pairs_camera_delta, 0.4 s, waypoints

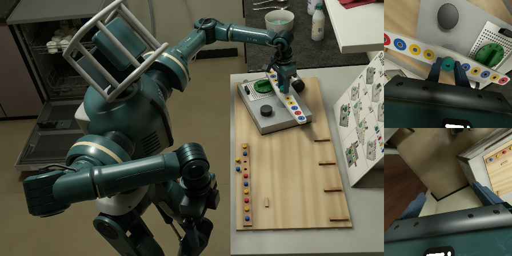R 27 223 1102, 13 74 66, 36 -66 66, 110. L 350 -155 1773, 13 74 66, -37 -58 72, 29. Base. Camera 1236, -13 -74 -66

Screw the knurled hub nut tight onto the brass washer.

R: position x=+0 y=+0 z=+0 | L: position x=+0 y=+0 z=+0 rotation rx=+2.5 ry=+14.5 rz=+13.0 grip=-8 | base forward=+0 left=+0 turn_left=+0.0
